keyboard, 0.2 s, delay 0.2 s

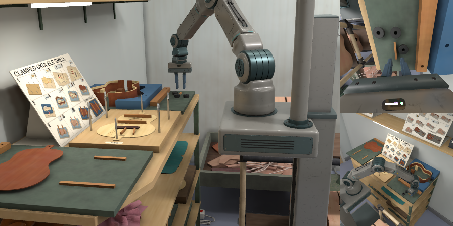R 39 412 1860, 0 100 -1, -98 0 20, 22. Base. Camera 1346, -1 28 96, 100 4 0

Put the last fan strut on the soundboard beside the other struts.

-
